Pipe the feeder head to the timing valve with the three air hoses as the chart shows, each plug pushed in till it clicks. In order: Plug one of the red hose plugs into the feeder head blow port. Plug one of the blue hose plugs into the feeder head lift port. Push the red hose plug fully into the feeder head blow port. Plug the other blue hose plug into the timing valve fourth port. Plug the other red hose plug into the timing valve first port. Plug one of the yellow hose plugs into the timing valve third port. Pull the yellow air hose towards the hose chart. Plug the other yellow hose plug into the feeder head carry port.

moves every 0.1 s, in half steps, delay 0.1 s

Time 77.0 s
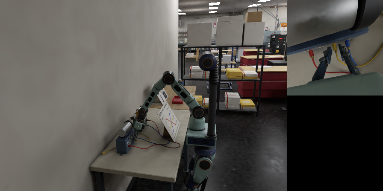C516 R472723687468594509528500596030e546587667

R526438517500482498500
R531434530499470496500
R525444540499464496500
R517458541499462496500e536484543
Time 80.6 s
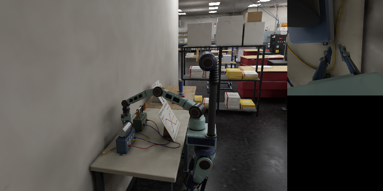C516 R452729726498598479400499506030e530626712

R502538500
R500528500
R500520500
R500510500
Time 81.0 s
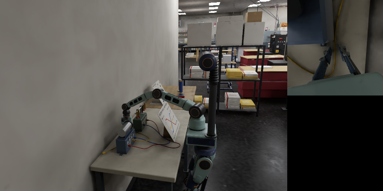C516 R452737726499598479400500506030e529631713

R500502500
hold
R500500500500500500470
hold
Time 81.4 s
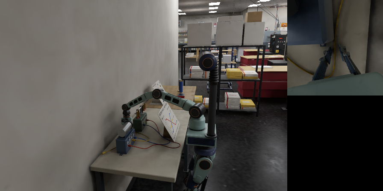C516 R452737726498598479400499506030e528631713

hold
hold
hold
hold
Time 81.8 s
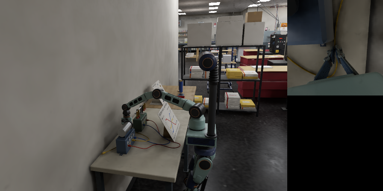C516 R452737726498598479400499506005e529631713

hold
hold
R500472500
R500440502500502500500
R503414505500508498500
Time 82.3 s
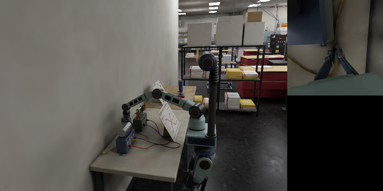C516 R452735726498598479400499506005e529630713

R504404509500516498500
R505414515500526498500
R510436516498532500500
R511454514498536500500
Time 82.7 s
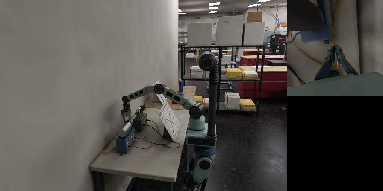C516 R453716728496598480402500518005e533619712

R513464512500538500500
R512472510500536498500
R512474510498538498500
R514476509498538500500
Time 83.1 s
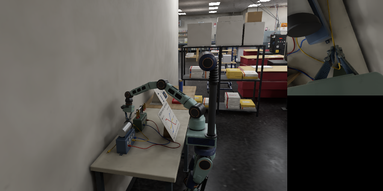C516 R455707731490598481410500544005e539609711

R516478507500538500500
R513478503500536500500
R513478503500536500500
R515476505498536500500
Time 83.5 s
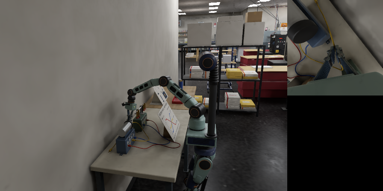C516 R458702732485598484427500568005e543602708

R515476505498536502500
R515474505500536502500
R517472502500538500500
R517472502498536500500
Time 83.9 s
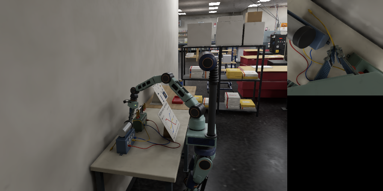C516 R462697734479597488449499586005e549594704

R515472501498536502500e520470469
R517470502500538502500
R516468501500538502500
R515466503498536502500
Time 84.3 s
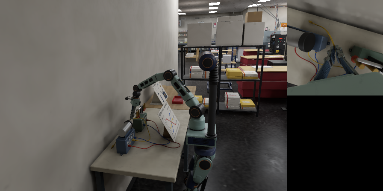C516 R465690734475597494476500597005e553587698

R515464503498536500500
R515462501500536502500
R515462501500538502500
R515460503500538502500
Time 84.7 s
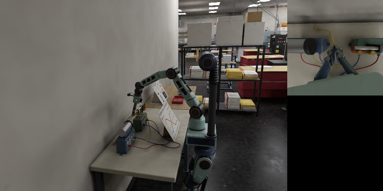C516 R469682734473596501503500600005e558582692

R513458503500536502500
R511456502500536502500
R511454504502536502500
R511456504502532502500
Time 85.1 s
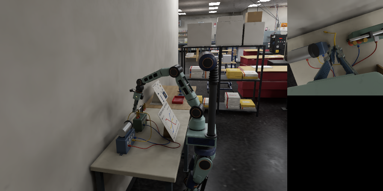C516 R472673735472596509532500595005e563578685

R509462502500528502500
R505478503500516502500
hold
hold
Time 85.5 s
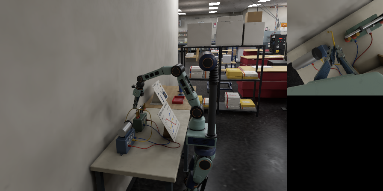C516 R474665735473595515550500587005e566575682

R498500498500500500500
R500500498
hold
hold
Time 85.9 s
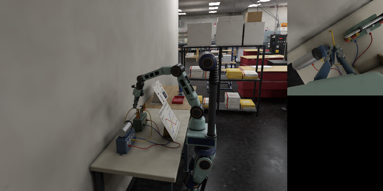C516 R473665735473595515550500587005e566575681

hold
hold
R521518483500504500500
R541540464500508498500
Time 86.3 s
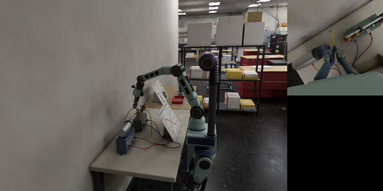C516 R474665735473595515550500587005e566575681

R553552452500510498500
R558560446499510496500
R557564443497508495500
R555566441497508495500
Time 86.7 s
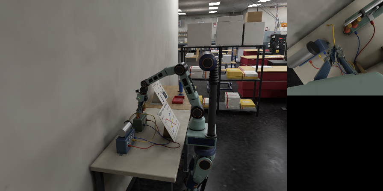C516 R484676726475595517556500583005e573572677

R549566442497508495500
R549568442494506493500
R549572442494504493500
R547572445495504495500
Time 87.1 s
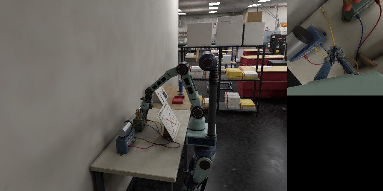C516 R495691713480597516560500580005e575571674

R548572449494504493500
R549576451494502493500
R548578455494500493500
R546580457494500493500
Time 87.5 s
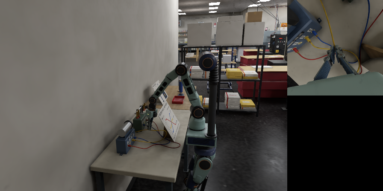C516 R506708701485598513562500578005e571572672

R543584462492500492500
R540586469492500491500
R530572479492500493500
R520554488495500495500
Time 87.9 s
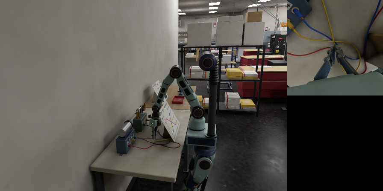C516 R515726693491599508562500578005e559578673

R509528494
hold
hold
hold
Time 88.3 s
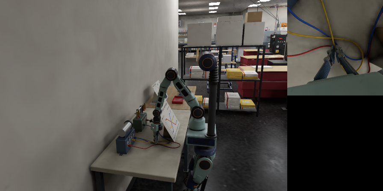C516 R518734691493600506562500578005e553582676

R500500500
hold
hold
hold
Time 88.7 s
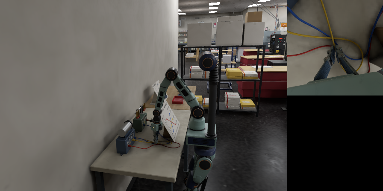C516 R518734691493600506562500578005e553582676

R500500500500500500525
hold
hold
hold
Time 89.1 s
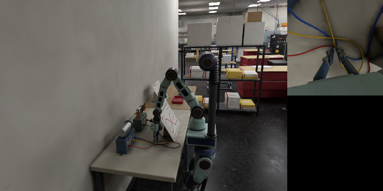C516 R518734691493600506562500578019e553582676

hold
hold
R498492500
R497468503
